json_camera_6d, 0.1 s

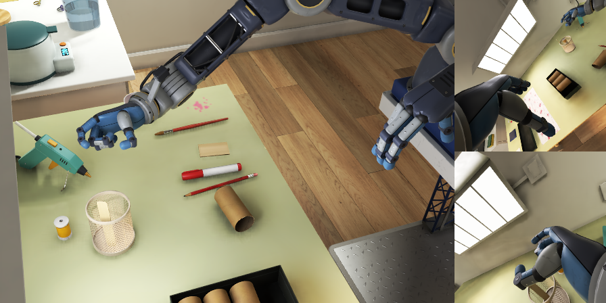R -218 -7 944, -2 73 -68, -100 -2 0, 35, tips 12 7 93, 13 72 94, 5 36 62, -8 33 55. L 240 -10 684, -2 75 66, 95 -20 26, 81, tips 13 10 103, 18 -89 104, 3 -89 105, -11 -90 102. Camera 828, 2 -75 -66
{"right": {"position": [-0.218, -0.007, 0.944], "rotation": [0.011, -0.684, -0.729, -1.000, -0.020, 0.003], "gripper": 0.035, "thumb": [0.012, 0.007, 0.093], "index": [0.013, 0.072, 0.094], "middle": [0.005, 0.036, 0.062], "ring": [-0.008, 0.033, 0.055]}, "left": {"position": [0.240, -0.010, 0.684], "rotation": [-0.326, -0.627, 0.708, 0.945, -0.204, 0.255], "gripper": 0.081, "thumb": [0.013, 0.010, 0.103], "index": [0.018, -0.089, 0.104], "middle": [0.003, -0.089, 0.105], "ring": [-0.011, -0.090, 0.102]}}

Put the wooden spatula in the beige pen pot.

{"right": {"position": [-0.217, -0.011, 0.944], "rotation": [0.012, -0.684, -0.730, -1.000, -0.020, 0.002], "gripper": 0.035, "thumb": [0.013, 0.007, 0.093], "index": [0.013, 0.072, 0.094], "middle": [0.005, 0.037, 0.062], "ring": [-0.008, 0.033, 0.056]}, "left": {"position": [0.240, -0.010, 0.684], "rotation": [-0.326, -0.627, 0.708, 0.945, -0.203, 0.256], "gripper": 0.081, "thumb": [0.013, 0.010, 0.103], "index": [0.018, -0.089, 0.104], "middle": [0.003, -0.089, 0.105], "ring": [-0.011, -0.090, 0.102]}}
